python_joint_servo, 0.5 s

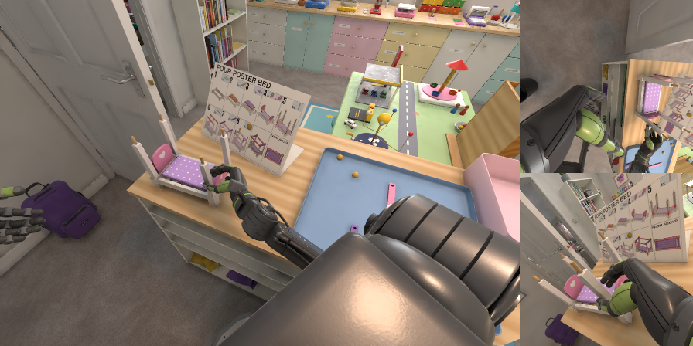R joints -11 15 -17 125 -31 -45 117, 480 -170 136, 79 51 -34, 55 -84 3, 28, tips 15 25 125, 24 68 125, 7 68 125, -10 41 66, -21 40 59. L joints -53 135 41 91 148 -53 82, 507 166 285, -17 -90 -40, -38 -31 87, 96, tips 15 12 123, 21 -106 124, 4 -106 125, -13 -107 122, -28 -104 102. Torso joints 454. Base. Head -37 49. Camera 84 -46 619, 52 -39 -76, -61 -80 0
right.servo_j([-0.186, 0.253, -0.293, 2.175, -0.545, -0.777, 2.046])
right.gripper.move(0.028)
right.move_thumb(0.015, 0.025, 0.125)
right.move_index(0.024, 0.068, 0.125)
right.move_middle(0.007, 0.068, 0.125)
right.move_ring(-0.010, 0.041, 0.066)
right.move_little(-0.021, 0.040, 0.059)
left.servo_j([-0.925, 2.351, 0.711, 1.587, 2.575, -0.924, 1.435])
left.gripper.move(0.096)
left.move_thumb(0.015, 0.012, 0.123)
left.move_index(0.021, -0.106, 0.124)
left.move_middle(0.004, -0.106, 0.125)
left.move_ring(-0.013, -0.107, 0.122)
left.move_little(-0.028, -0.104, 0.102)
torso.move(0.454)
base.move(0.000, 0.000, 0.000)
head.move(-0.651, 0.863)

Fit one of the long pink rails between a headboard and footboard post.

right.servo_j([-0.343, 0.496, -0.140, 2.325, -0.352, -0.835, 2.035])
right.gripper.move(0.029)
right.move_index(0.024, 0.069, 0.125)
right.move_middle(0.007, 0.069, 0.125)
left.servo_j([-0.925, 2.352, 0.712, 1.585, 2.576, -0.926, 1.434])
